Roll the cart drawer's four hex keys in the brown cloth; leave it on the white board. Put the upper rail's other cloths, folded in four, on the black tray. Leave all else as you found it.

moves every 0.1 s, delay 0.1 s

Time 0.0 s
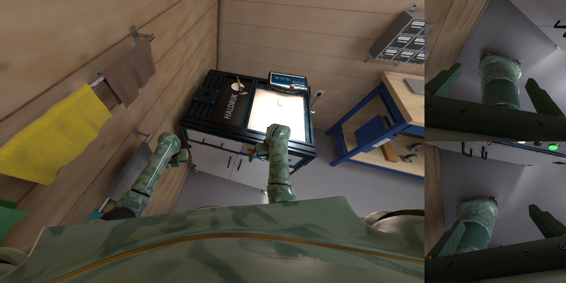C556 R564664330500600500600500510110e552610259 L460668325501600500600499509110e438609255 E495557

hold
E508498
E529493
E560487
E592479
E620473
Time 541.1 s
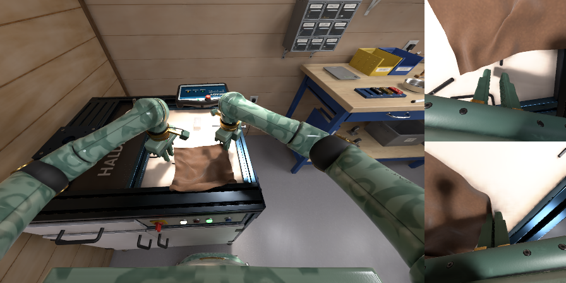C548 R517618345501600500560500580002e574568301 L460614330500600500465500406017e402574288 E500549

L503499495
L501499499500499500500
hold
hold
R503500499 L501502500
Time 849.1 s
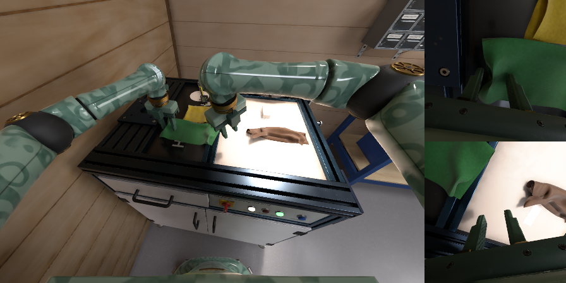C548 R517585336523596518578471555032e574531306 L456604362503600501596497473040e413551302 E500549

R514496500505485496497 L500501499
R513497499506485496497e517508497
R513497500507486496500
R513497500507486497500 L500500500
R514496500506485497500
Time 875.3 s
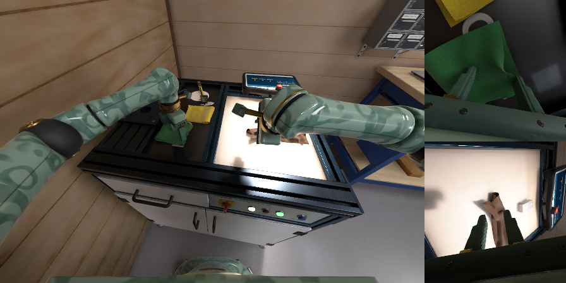C548 R539579336506577564506436576029e607547292 L467605353503600498563497422072e415555301 E500549

L503500496500501500508
L503500496
L503500496
L502500497500500500500
hold
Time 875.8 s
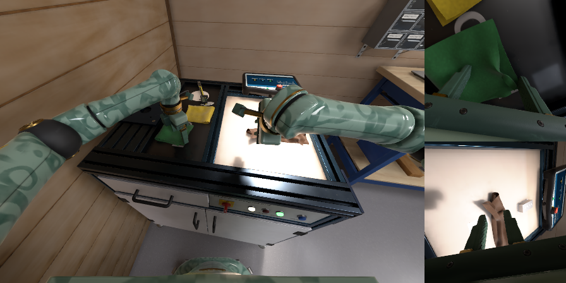C548 R539579336506577564506436576029e607547292 L469605351503600499562497422080e415556301 E500549

hold
L500496499
L500491499
L499489500
L499488499500501500490
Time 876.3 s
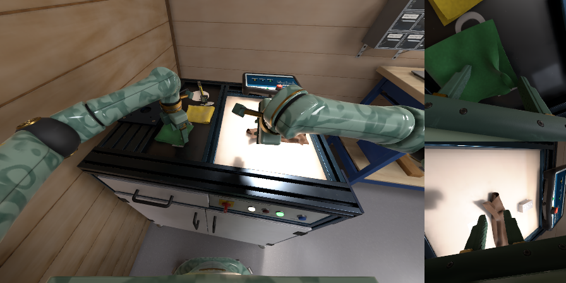C548 R539579336506577564506436576029e607547292 L469602351503600499562497422080e415555301 E500549

L496482496499506497500
L494477493497512495491
L492474492496514494500
L491474491496514493490
L492474491496514493500
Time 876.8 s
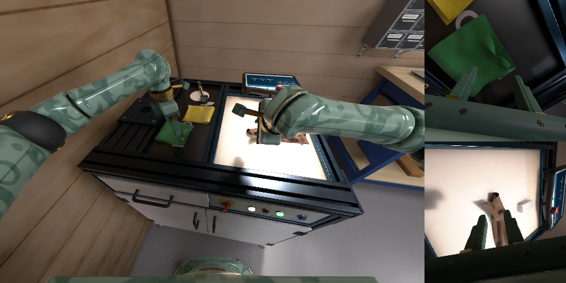C548 R539579336506577564506436576029e607547292 L466591348510599494547490412050e411550301 E500549

L492475492496513494500
L495485495497508497500
hold
hold
hold
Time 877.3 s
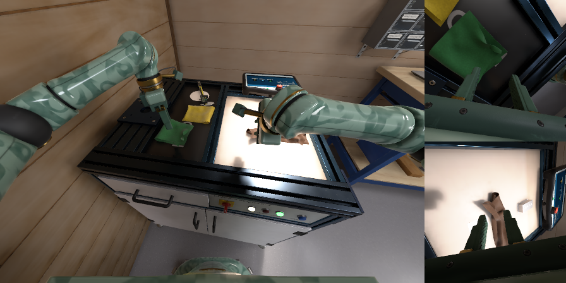C548 R539579336506577564506436576029e607547292 L463583345515598487532483407050e407545300 E500549

L500499499
R500496499e500497499 L500496499e499495499
R500491499e500489497 L500491499e499487498
R500486499e501482496 L500485498e500480496
R500481498e500477495 L500480498e501475496
R499477498e500474495 L500477499e502472496
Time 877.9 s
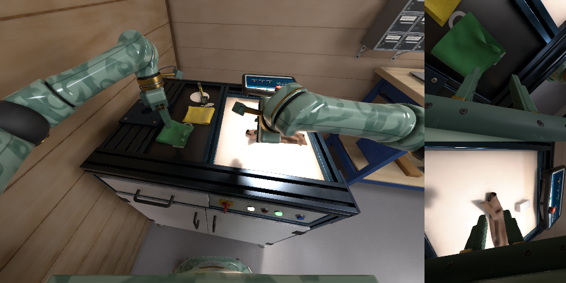C548 R539579338506576564506436576029e607545292 L463582346515598487532483407050e407543300 E500549

R499474499e500473495 L500475500e502472496
R500479499e500478495 L500478500e502477496
R500481500e500481495 L500481499e502480496
R500482500e500481494 L500482499e502480496
R500479499e500478494 L500479500501500500500e503477496
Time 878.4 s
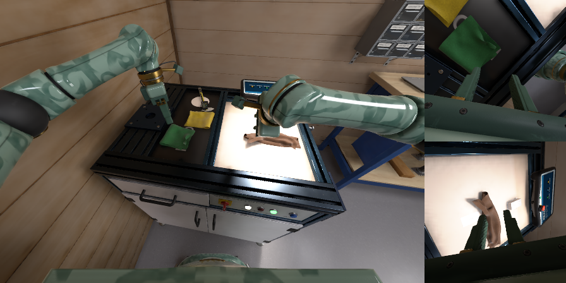C548 R539577341506577564506436576029e607543294 L463581350515598487532483407050e409540302 E500549

R500478499e500477494 L500478500e503476496
R500478499e500478495 L500479499e503476496
R500479500e500478495 L500480499e503477497
R500479500e500478495 L500479500e504478497
R500479499e500478495 L500478500e504478497
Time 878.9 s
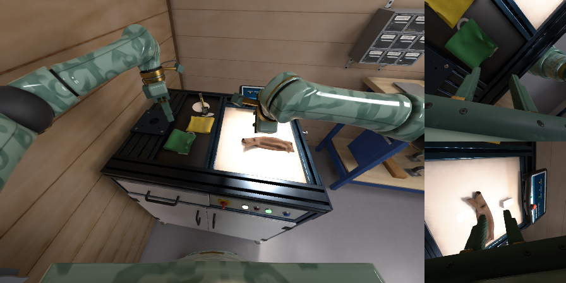C548 R539577345506577564506436576029e606542295 L463581354515598488532483407050e411539304 E500549

R500478499e500477496 L500477499e504477497
R500477500e500477496 L500477499e504476497
R500478500e500477496 L500478500e504476498
R499478500e500477497 L500478500e504477498
R499477499e500477497 L500478500e503477498
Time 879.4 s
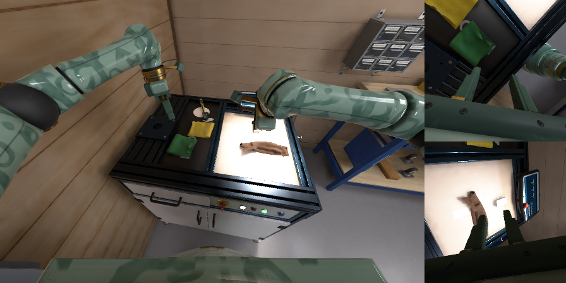C548 R539578348506577564506436576029e606542296 L463582357515598488532483407050e413538306 E500549

R500479499e500479497 L500480500499500500500e503479498
R500482500e500482497 L500483499e503482499
R500486500e500484497 L500486500500500500500e502484498
R500490500e500487497 L500490500e501488498
L499495499
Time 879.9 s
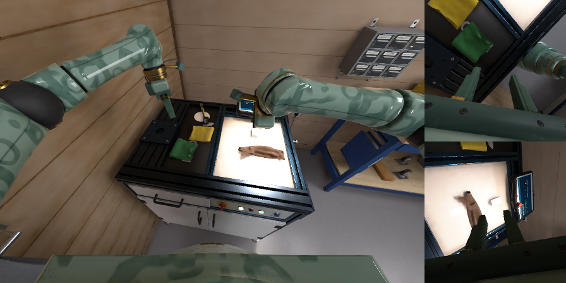C548 R539579351506577564506436576029e605542297 L463583360515598487532483407050e415538307 E500549

hold
hold
hold
R500498499
L500499499500500500497
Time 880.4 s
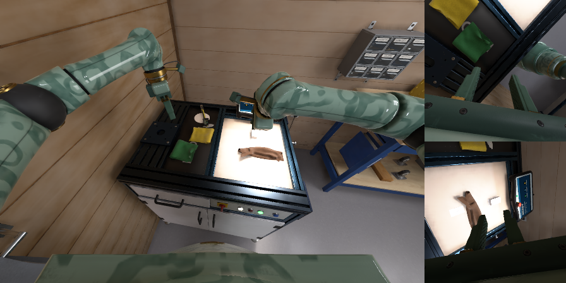C548 R539580351506577564506436576029e605543297 L463584360515598487532483407050e415539307 E500549

R498499499501499500500 L500499498505501501500
R495499498503499500500 L499499496512503503500
R493499497504499500500 L498499494516504504500
R494499497504499500500 L498499493516504504496
R494499498504499500500 L499498494516504504500
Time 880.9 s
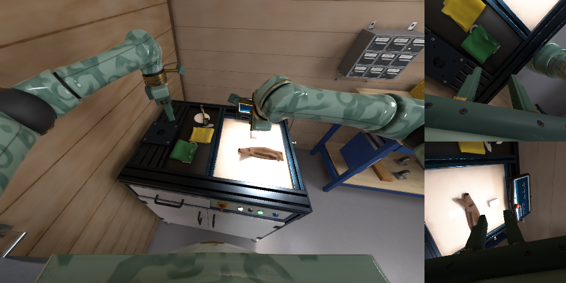C548 R537580350505574567505433574029e605544297 L463584359511599502529498404047e408541304 E500549

R494500498504499500500 L500498494516504504500
R495500498504499500500 L500498494515504504500
R494499498504498500500 L499498494515503504496
R494499498504498500500 L499498494516503504500
R494499498503499500500 L499498494516504504497
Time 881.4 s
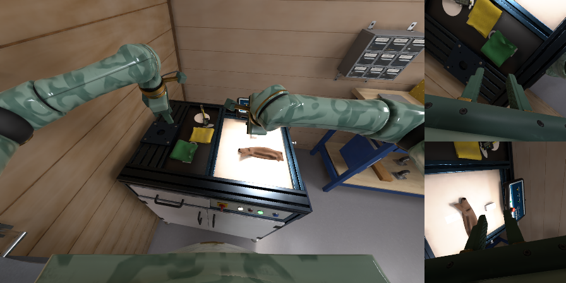C548 R534580350503569572504428569029e603545298 L462583355505595531521530407039e399543299 E500549

R494500498503499500500 L499497494515504505500
R494500498504499500500 L499497494515504505500
R494499498504499500500 L500497493516504504500
R494499498504499500500 L500497493516503504496
R494500497504499500500 L500496493516503504500
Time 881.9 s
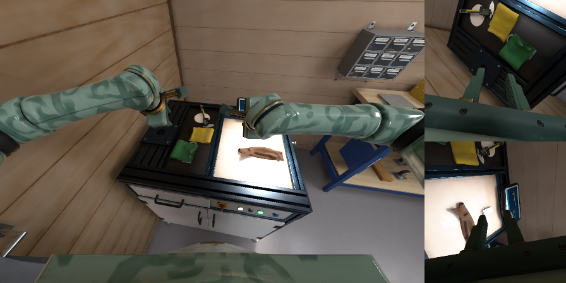C548 R530580349502564577502423564029e601547299 L462582352501581558511558419036e393547295 E500549

R494500497504499500500 L500496493515504504500
R494499498504499500500 L500496493515504504500
R494499498504499500503 L500497493516503504500
R497499499509499500500 L504497495517502503500
R500499499515499500500 L509497497518501502500
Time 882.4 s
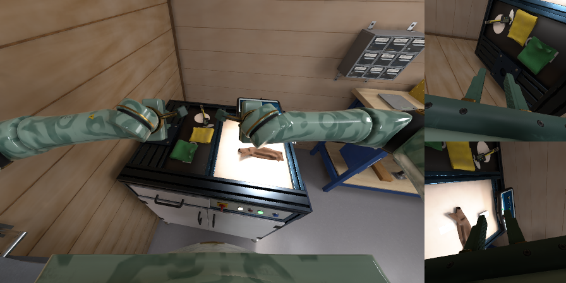C548 R527580348500558582501418558032e599549300 L462580349500560580501580440032e390552291 E500549

R503498498517500500500 L511498498518500501500
R503498498518500500500e500511497 L512498498518500500500
R502497498518500500500 L512497498518500500500
R502497498518500500500 L511497498518500500500
R503497498518501500500 L511497497519500500500
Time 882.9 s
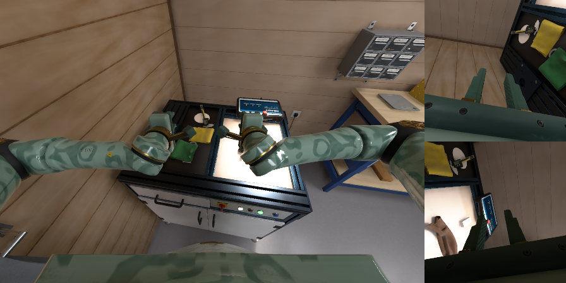C548 R528579347500530595500405530032e600556298 L467579347500530595500595470032e395562292 E500549

R503498497518501500500 L511497497519500500500
R502497496519500500500 L511497497518500500500e513511503
R502497496519500500500 L511498496518500500500e513510504
R501498496517500500500 L508497495518500500500
R500497495517500500500 L503497494517500500500
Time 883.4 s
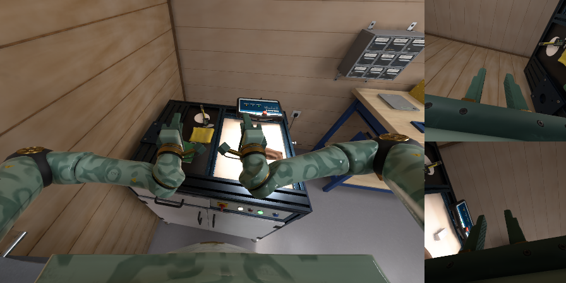C548 R529577346500495600500400495032e599563296 L473578346500495600500600505032e402570293 E500549

R500497493516500500500e494509499 L501497493516500500500
R500497493516500500500e493508500 L500497493516500500500
R499497493516500500500e492510499 L501497493516500500500
R499498493516500500500e493511498 L501498492516500501500
R500497493516500500500e493511498 L501498492516500501500
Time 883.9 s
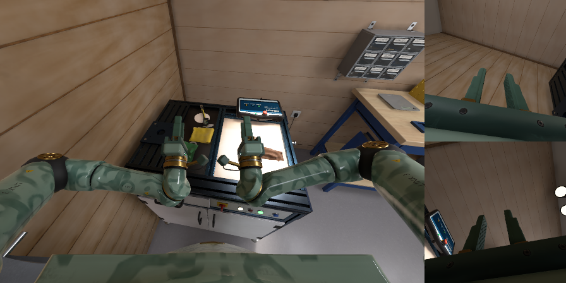C548 R529576342500464593500407464032e596569295 L474576343500464593500593536032e405575292 E500549

R500498492516500500500e492511498 L500498492516500500500
R500498492516500500500e492511498 L501498492516500500500
R499498492516500500503e492511498 L501498491516500500500
R499498492516500501500e491511498 L500498491516500500500
R500498491516500501500 L501498491517500500500
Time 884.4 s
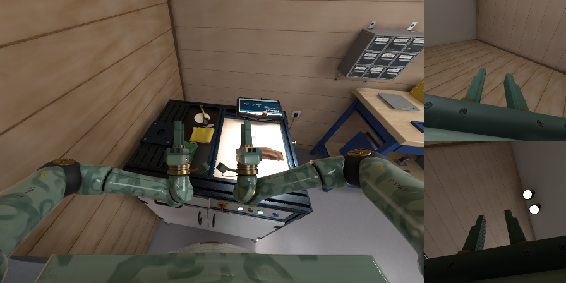C548 R528575338500437578500422437035e592574294 L475575338500438578500578562032e409579291 E500549

R499498491516500500500 L501498491517500500500
R499498491516501500500e494513493 L501499491515500500500
R500499494511501500500e497510494 L500499494510500500500
Re499504498 L500500497
hold
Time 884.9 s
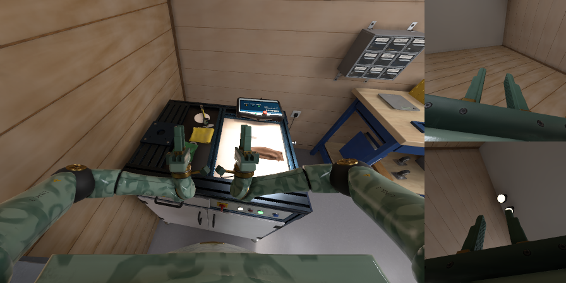C548 R528574333501418558500442418035e588581292 L475574334500418558500558582032e413584290 E500549

hold
L500499500
hold
hold
L499499500
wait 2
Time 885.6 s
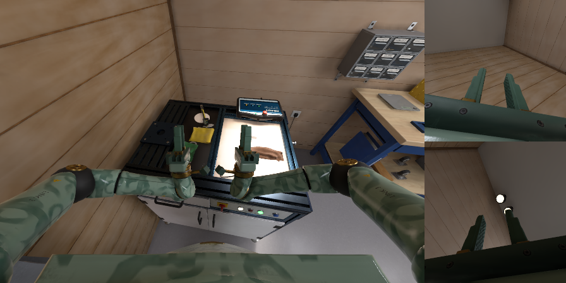C548 R528574333501418557500443418035e588581292 L475574334500418558500558582032e413583290 E500549

hold
B495498501
B485493504
B474488507
L502497495 B464484510
B458481511
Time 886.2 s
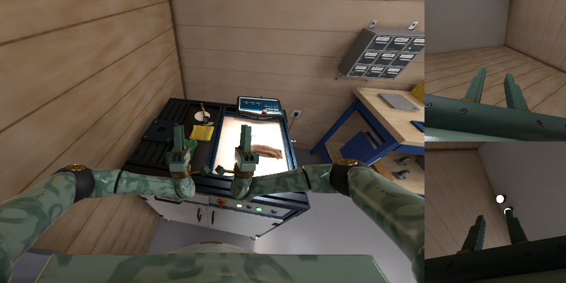C548 R528574333501418558500442418035e589581291 L475574334500418558500558582032e413583289 E500549

B457480512
B459482511
R500500501 B465485509
B475488507
B486494504
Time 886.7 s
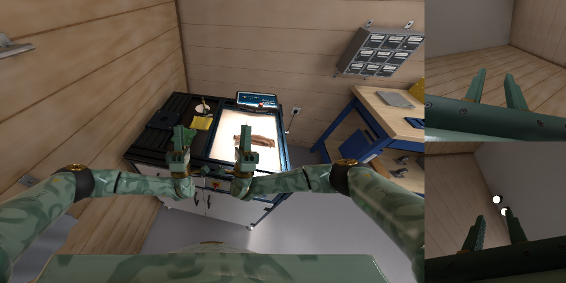C548 R528574334501418557500443418035e588581292 L475574334500418557500557582032e413583290 E500549

B494499504
B495503512
B490506523
B484509534
B480512545
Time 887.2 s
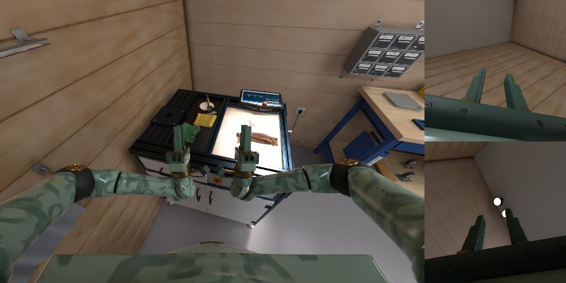C548 R528574333501418558500442418035e588580290 L475574334500418558500558582032e413583289 E500549

B476514554
B472516562
B469517568
B467518573
B465519576
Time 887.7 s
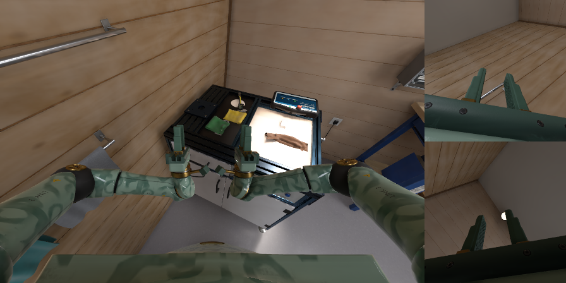C548 R528574333501418558500442418035e588581291 L475574334500418558500558582032e413583289 E500549

B464519577
B465518576
B467518572
B469517568
B472516562
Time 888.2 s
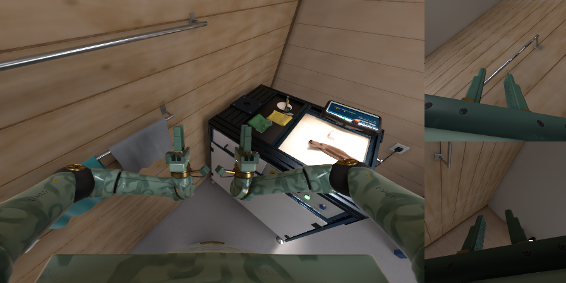C548 R528574333501418557500443418035e588581292 L475574334500418558500558582032e413583290 E500549

B475514553
B479511544
B485509534
B490506523
B495503511
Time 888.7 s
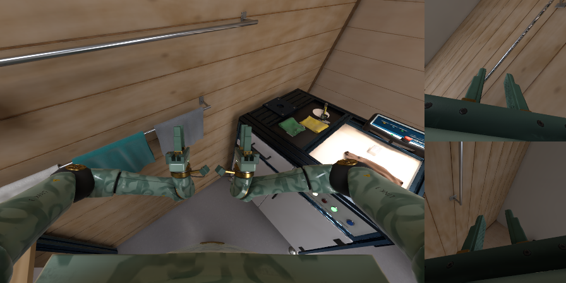C548 R528574334501418557500443418035e589581292 L475574334500418557500557582032e413583291 E500549

B498504507
B499509514
B497515525
B495523538
B494530549
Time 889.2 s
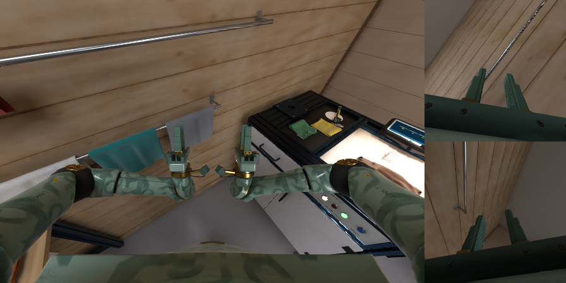C548 R528574333501418558500442418035e587581291 L475574334500418558500558582032e412583289 E500549

B492535558
B491539565
B490542571
B489544574
B489545574
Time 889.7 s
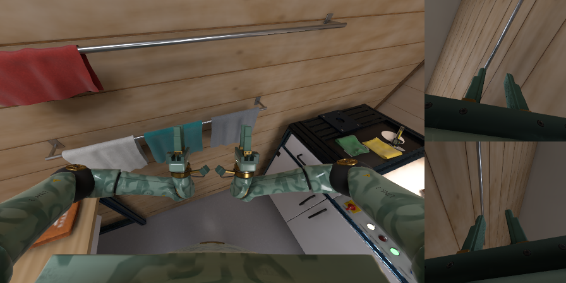C548 R528574333501418557500443418035e584581293 L475574334500418558500558582032e408583286 E500549

B489544573
B489542570
B491538563
B493533555
B494528546
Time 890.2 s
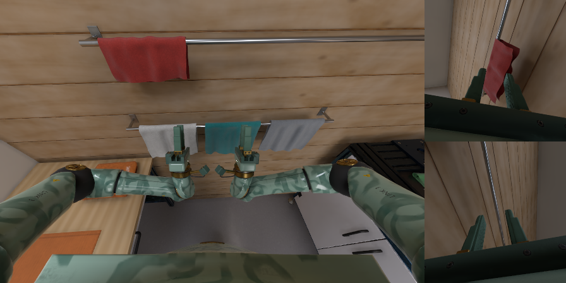C548 R528574333501418557500443418035e589581292 L475574334500418558500558582032e414583290 E500549

B495521534
B497513522
B499506510
B503502503
B509501503
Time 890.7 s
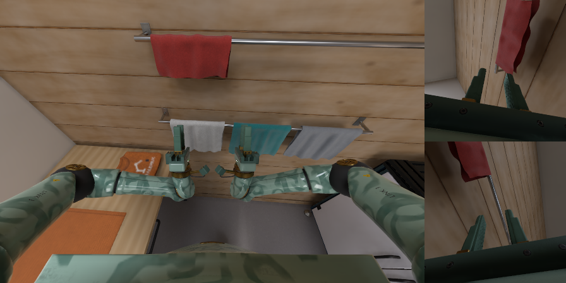C548 R528574333501418557500443418035e589581292 L475574334500418558500558582032e414583290 E500549

B514502505
B519503507
B523504509
B524504510
B523503509
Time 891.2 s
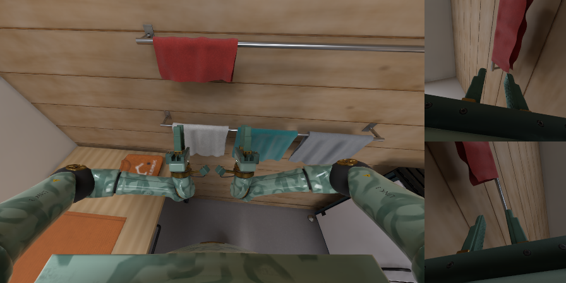C548 R528574333501418557500443418035e588581292 L475574334500418558500558582032e413583290 E500549

B521503508
B518503507
B512502505
B506501502
hold
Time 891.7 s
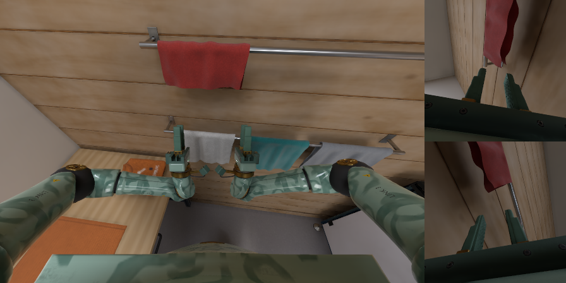C548 R528574333501418558500442418035e589581291 L475574334500418558500558582032e413583289 E500549

hold
hold
hold
hold
hold
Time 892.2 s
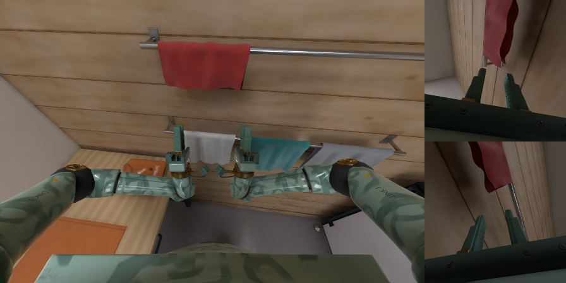C548 R528574333501418558500442418035e588581292 L475574334500418558500558582032e413583290 E500549

R496489504502502500500 L497490508502502500500
R491479510503503500500 L493480517504504500500
R488476514504504499500 L491477522504504500500
R488476513504504499500 L492478521504504500500
R490475512504504500500 L493478520504504500500
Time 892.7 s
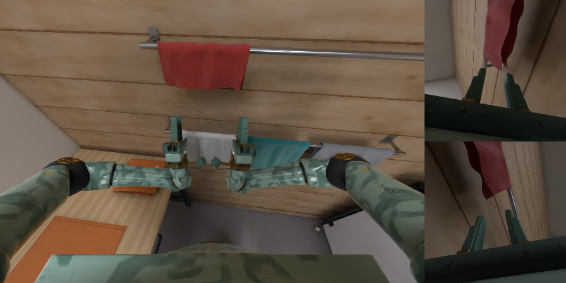C548 R525567337503416554496446416035e585577295 L473567340502416554504554584032e411578293 E500549

R490475512504504499500 L493477520504504500500
R489476512504504499500e488484512 L493477520504504500500e496481509
R490478511503504500500 L493479519503504500500e497482508
R494486507502502500500 L495487511
hold
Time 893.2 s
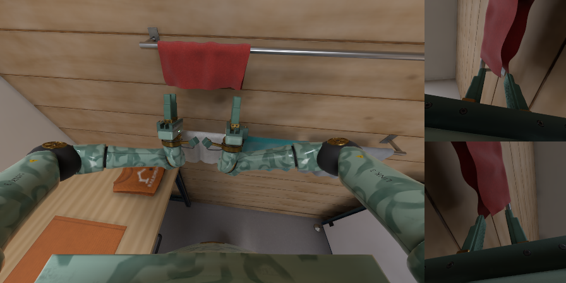C548 R519554344506412547489452413035e579570301 L469555351506412547511547587032e409568297 E500549

L501499499500500500500
hold
hold
R500498501 L499498501
R501495503 L499495502
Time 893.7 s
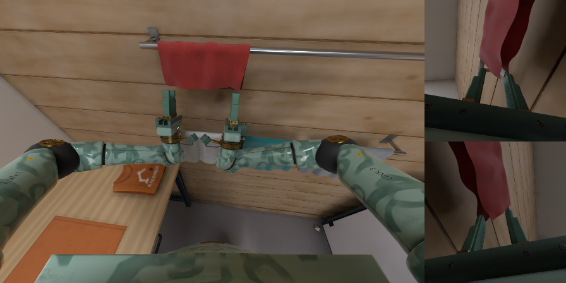C548 R518553345506412547489453412035e578570302 L468554352506412547511547587032e408568297 E500549

R501494504 L500494503
R501493504 L500494503
R501491503 L500491503
R501488503 L500488503
R500487503 L500487503
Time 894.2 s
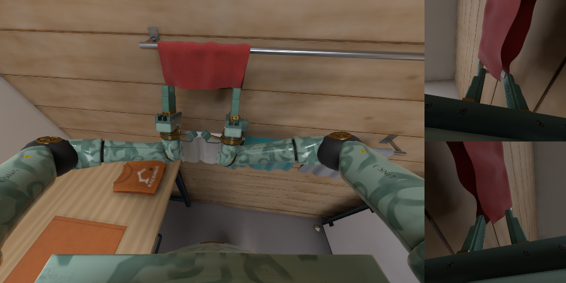C548 R519550347506412547489453412035e579567303 L468551354506412547511547587032e408566298 E500549

R500488502 L500488502
R500493501 L500493501
L501497500
R500499499
hold
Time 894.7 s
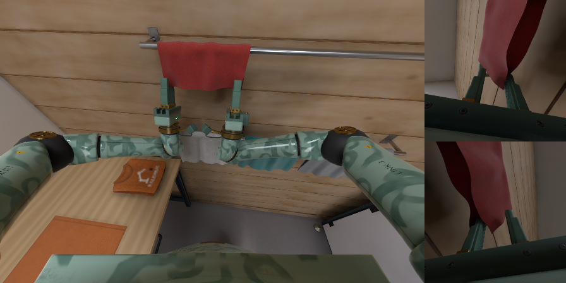C548 R519545348506412547489453412035e579564304 L468546356506412547511547587032e407563299 E500549

hold
hold
L500500499
L500501499
hold
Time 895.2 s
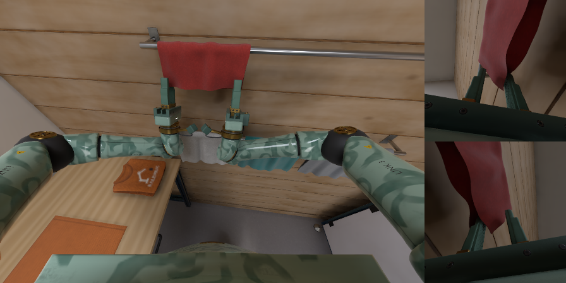C548 R519545348506412547489453412035e579564304 L468546355506412547511547587032e407563299 E500549

hold
hold
hold
R500500501500500500491 L500500500500500500493
R501501501500500500483 L500500501500500500485
R501502501 L500501502
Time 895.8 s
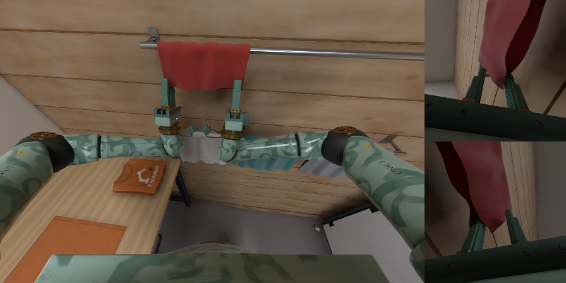C548 R519545348506412547489453412033e579564304 L468547355506412547511547587025e407563299 E500549

R500502502500500500492 L501501501500500500491
R500501502 L501501501500500500492
R500501501500500500495 L500501501500500500493
R500501501500500500495 L500501501
R500501501 L500501502
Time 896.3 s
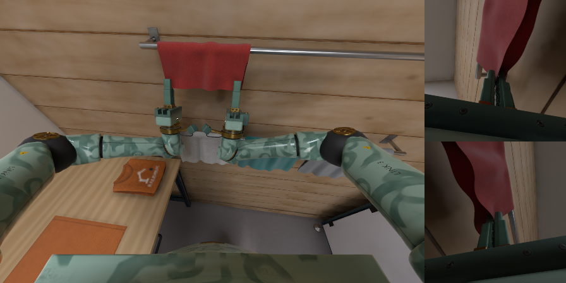C548 R519546349506412546489453412002e579565304 L469547356506412547511547587001e408564299 E500549

hold
hold
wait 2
L500500499
hold
hold
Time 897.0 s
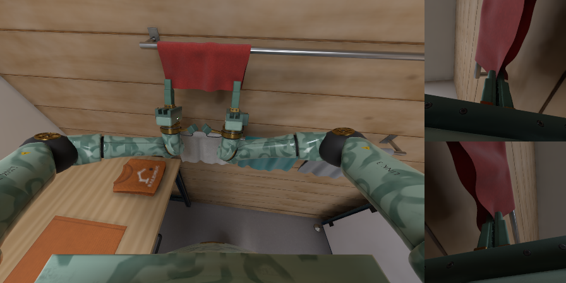C548 R519546350506412547489453412002e579565303 L469548357506412547511547587001e409564299 E500549

hold
R499496492495500500500 L499495492495500500500e491491499
R498492485490500501500 L498491484490500501500e481484496
R498490481488500501500 L498490479489500502500e479484494
R498490481488500501500 L498490480489500502500
R498491482489500502500 L498491482489500501500
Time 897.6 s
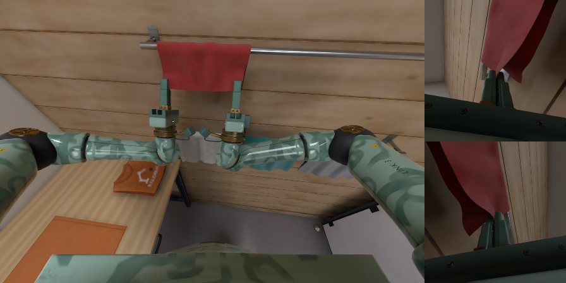C548 R519543344507420560490440421002e582563304 L468545351508420559510560580001e402559298 E500549

R498491484489500502500e502498500 L498490483489500501500
R498486487490500501500e501494502 L498485487490500501500
R499480490492500501500e501491503 L498479491492500501500
R499479493493500501500 L499477493493500501500
R499477493493500501500 L500477494492500501500
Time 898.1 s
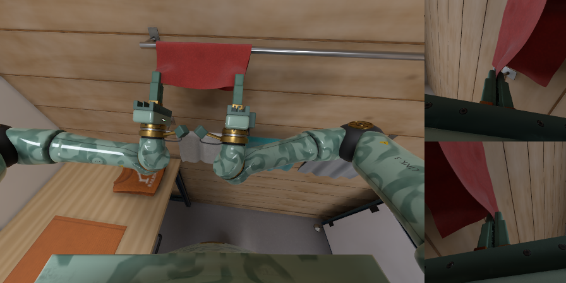C548 R518536337509433574491426434002e584560304 L467537343510433573509574567001e394551294 E500549

R499477493493500501500 L499477494492500501500e491482496
R499478492493500501500 L499477493492500501500e494481497
R499478492493500501500 L499477492492500501500
R500478493493500501500 L500477493492500501500
R500476497493500501500 L500475497493500501500
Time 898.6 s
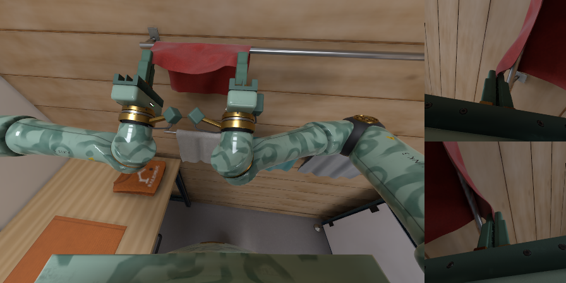C548 R517525334510444582493417444002e582557305 L466526340511444582507583556001e389542292 E500549

R500473500493500501500 L500472500494500500500
R500471501494500501500e490489505 L500471500493500500500e498478497
R500471500494500501500e489488505 L500471500493500501500e498476497
R500472500494500501500e487490504 L501471501493500501500e499477497
R500472500494500501500e486490504 L500471501493500501500e499477496
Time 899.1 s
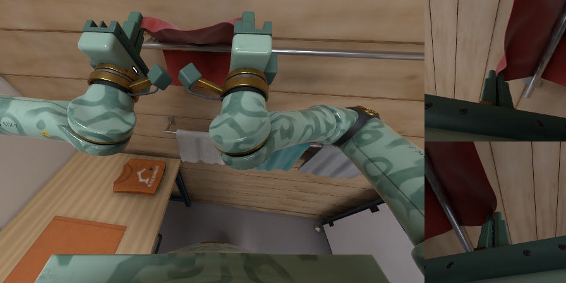C548 R517508334511457589494410457002e577553307 L466509340512456589506590543001e388532290 E500549

R500472500494500501500e484490504 L500472501493500501500e499477495
R501472500494500501500e482490504 L500472501493500501500e500477495
R501473500493500501500e481491504 L500473500494500501500e501478494
R500474499493500501500 L500474499494500501500
R500474498494500501500 L500474499493500500500
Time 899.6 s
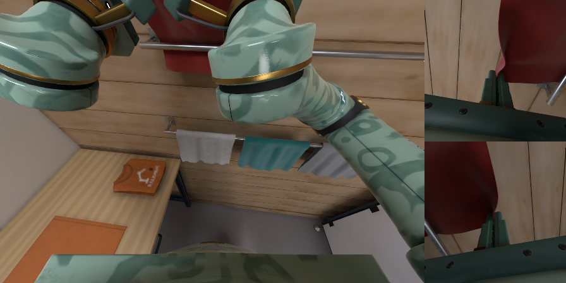C548 R517495334512468594496405468002e568547310 L466495340512467594504594533001e388519288 E500549

R500475499494500501500 L500474499493500500500
R500475499494500501500 L500474499493500501500
R500474498494500501500 L500474499493500501500
R500473498494500501500e469486497 L500474499493500501500
R500476498495500501500e472487496 L500476498494500501500
